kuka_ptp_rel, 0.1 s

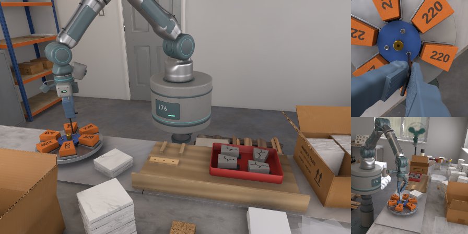R joints 20 41 96 -1 44 -155, 579 -199 941, -1 -1 -100, -68 -73 2, 4. Torso joints 229. Base. Camera 1157 610 1353, -79 -44 -42, -49 87 -1

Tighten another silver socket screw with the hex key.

PTP_REL {A1 0.05, A2 0.15, A3 -0.06, A4 -0.01, A5 -0.10, A6 -0.05}
GRIP(0.0)
